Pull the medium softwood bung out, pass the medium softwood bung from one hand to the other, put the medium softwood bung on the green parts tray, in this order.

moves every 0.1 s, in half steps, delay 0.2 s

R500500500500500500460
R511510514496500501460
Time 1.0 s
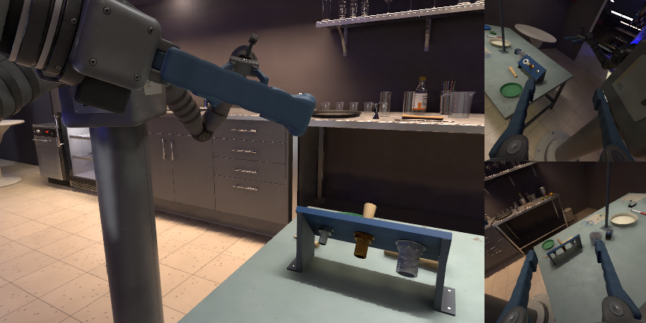C513 R505505338576533556555513418124e394516347 L501496508498527404402479497124e458545596

R530524538492498503460
R551540565484498507460
R567550586479498510460
R574554599473496510475
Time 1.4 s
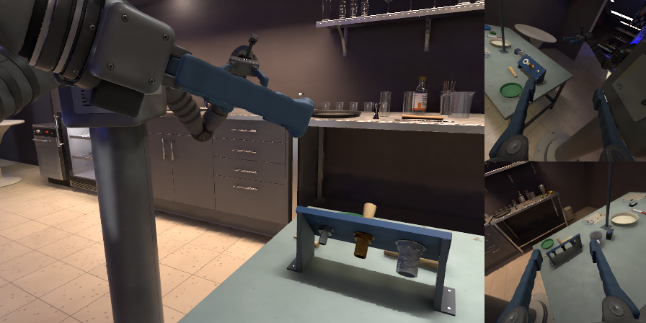C513 R509508343575537555556511418083e395517347 L501496508498527404402479497124e458545596

R576556606470496510500
R577556607469496512500
R578554608468496513500
R578554608466496514500
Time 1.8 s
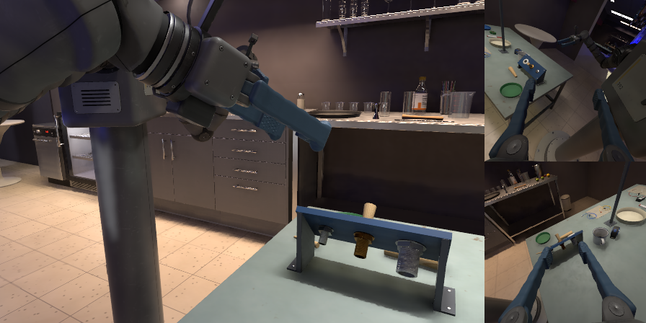C513 R522517359571550550557502418058e400515345 L501496508498527404402479497124e458545596

R578554608465496513500
R578554608465496513500
R580554607465496513500
R577554601466496512500
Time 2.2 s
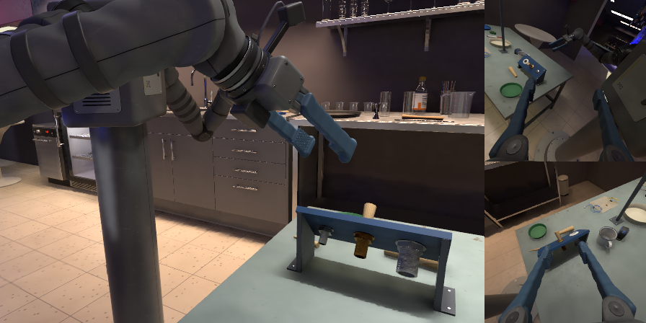C513 R535526377565564541559491420058e412504337 L501496508498527404402479497124e458545596

R571556590469496512500
R566558582470496510500e670290510
R568566582472496511500
R570578586475496511500
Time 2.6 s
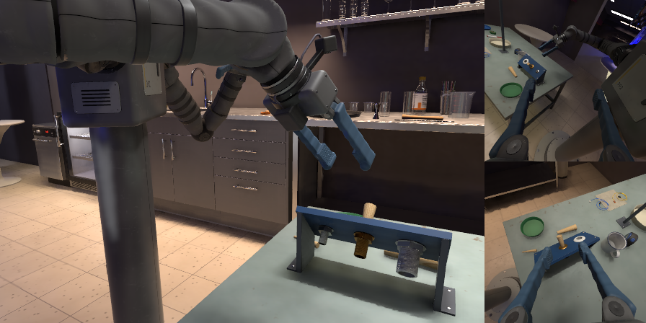C513 R547535392560575529562480424058e436474333 L501496508498527404402479497124e458545596

R570588580477496509500e689408585
R561594560482496507500e658454582
R545594534e616482567
R534588511e582498550
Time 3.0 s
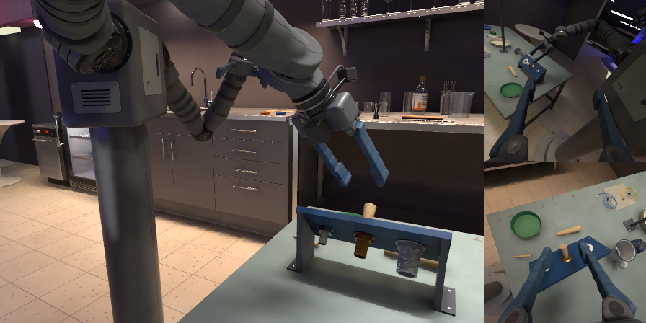C513 R558548404554582519565474428058e466454345 L501496508498527404402479497124e458545596

R523574497e555508535
R516558493e534516520
R510534496
hold
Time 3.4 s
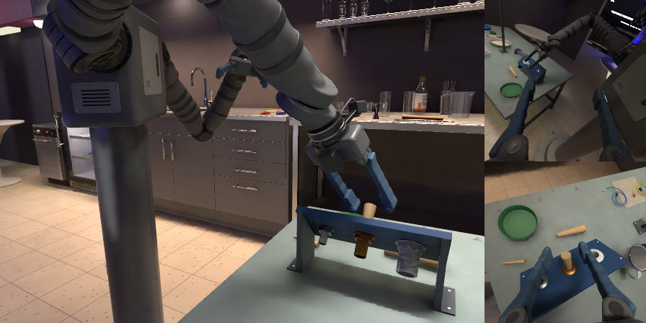C513 R563561405554582518566473429058e478455352 L501496508498527404402479496124e458545596

hold
hold
R499498499500500500460
R497498497500500500460
R497498497500500500460
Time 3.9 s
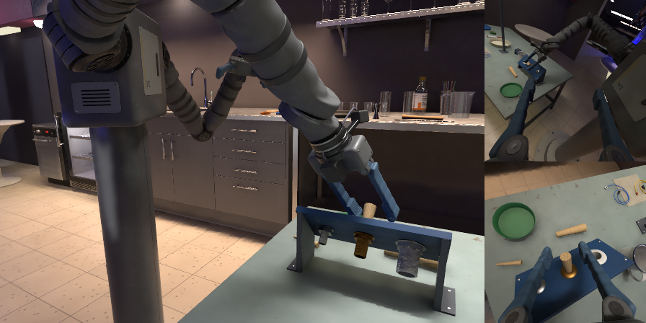C513 R563563405554582518565473429058e479456352 L501496508498527404402479496124e458545596

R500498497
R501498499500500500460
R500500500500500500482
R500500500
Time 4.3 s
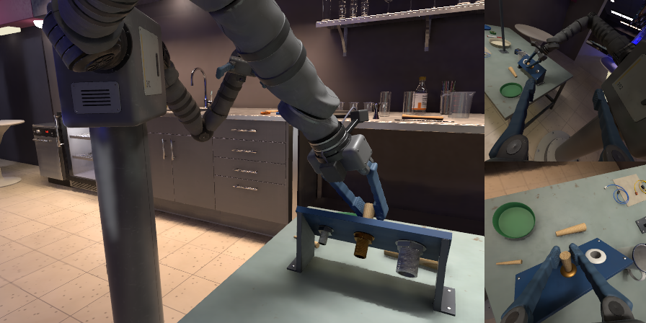C513 R563563405554582518565473429015e478456352 L501496508498527404402479497124e458545596

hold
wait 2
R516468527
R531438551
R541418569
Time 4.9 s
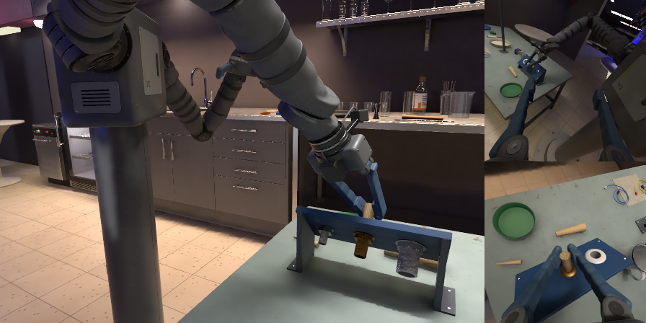C513 R563563405553583518565473429011e479455352 L501496508498527404402479497124e458545596

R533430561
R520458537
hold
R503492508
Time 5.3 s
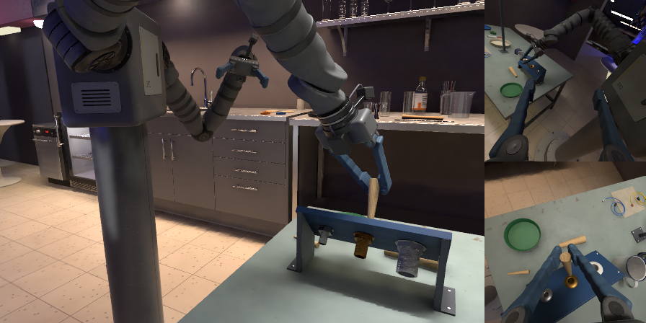C513 R569551414554582518565473429013e484447359 L501496508498527404402479496124e458545596

hold
hold
hold
R503496503509510506500 L500500500500500500460
R504490510517520514500 L500500500500500500460
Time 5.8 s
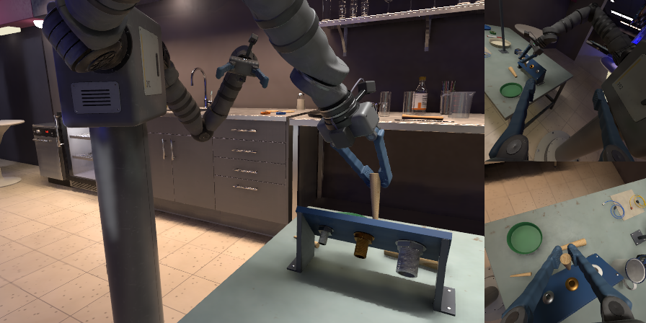C513 R569550415554582518565473429011e484446360 L501496508498527404402479497124e458545596

R506486514524528521500 L500500500500500500460
R506484517526532522500
R504484518528532522500 L500500500500500500460
R503486520528532522500 L500500500500500500460
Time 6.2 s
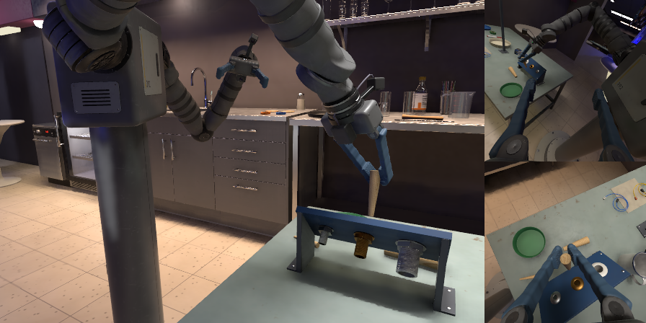C513 R570548417548585521557487419011e485445361 L501496508498527404402479497103e458545596

R502488518528532522500 L500500500500500500471
R500488517528532522500
R499490518528532522500
R499490518528532522500
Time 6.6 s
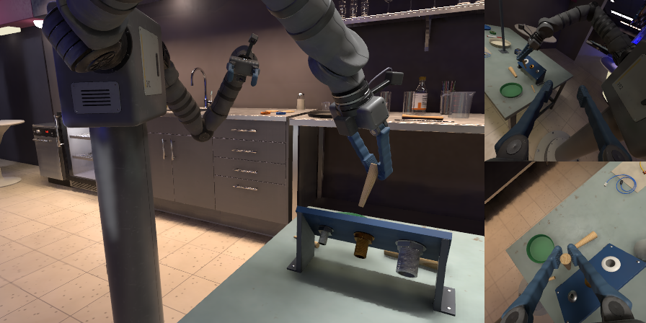C513 R570546420542587526542507409011e485446361 L501496508498527404402479497054e458545596

R497490517528532522500
R497490517528532522500 L503502497
R497492517528532522500 L520512480504498499500
R496492518528532522500e501510499 L542524457508496497500
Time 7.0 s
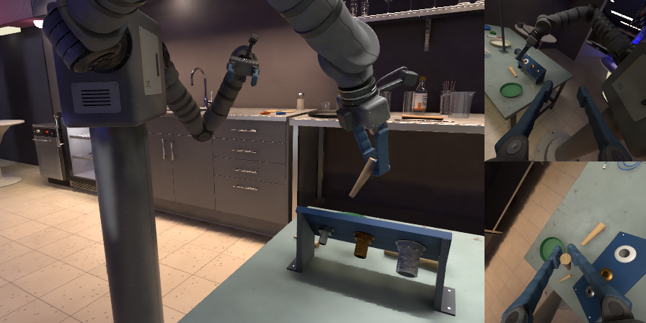C513 R570545423536587533522526406011e485449360 L501497508498527404402479497054e458545596

R496494518528532522500e501502501 L563538436514492497500
R494494517528532522500 L579546423517490497500
R494494517527530521500 L586550416521488496500
R494492517528532522500 L591550413523488494500e576478454
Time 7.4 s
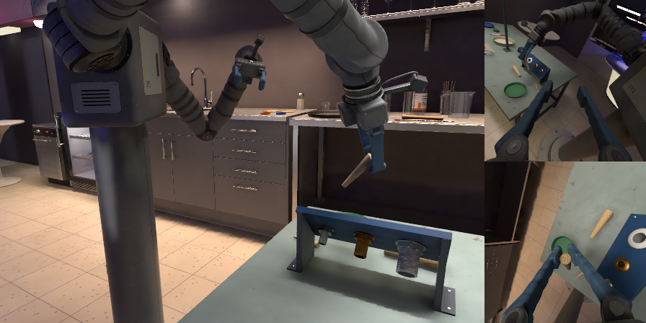C513 R569543426532586541501542409011e486450360 L509502499501533405402480492054e465544593

R494494517528532522500e499504499 L593550412524486493500
R496492518528532522500 L594550410525484494500
R496492518528532522500 L596552412525484494500
R496492518528532522500 L596552412527484493500
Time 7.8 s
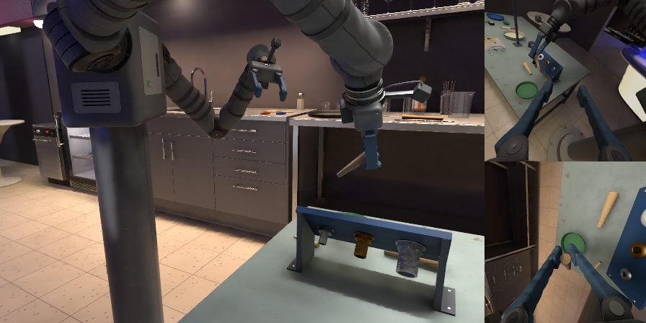C513 R568542429529583548479555419011e485451359 L524510485508544411403485484054e478540585

R493492518528532522500e497502497 L593552412527484493500
R494492520528532522500e497502497 L591552410527484493500
R494492520528532522500e496504496 L590554412524484493500
R496492521528532522500e497506494 L589556410523486494500
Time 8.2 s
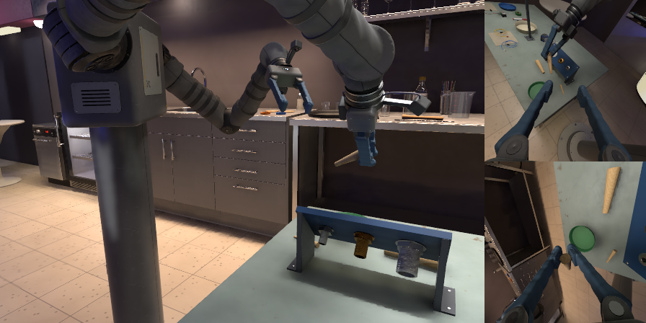C513 R568541432528578556458562434011e485452358 L540518470516557419404491475054e490534575

R496490521528532522500e496502496 L581556415521488493500
R494490523527530521500e496502496 L572556419520488494500
R497490517518522515500e497502497 L556556426516490496500e532474439
L543554433511492497500e521482450
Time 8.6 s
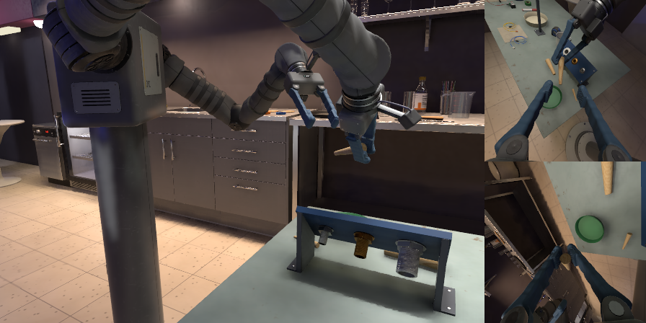C513 R567540435529572563439565454011e485452358 L553527456523565428405497468054e498529562

L529550445e515486467
L520542457e510490479
L511528472e507494490
hold
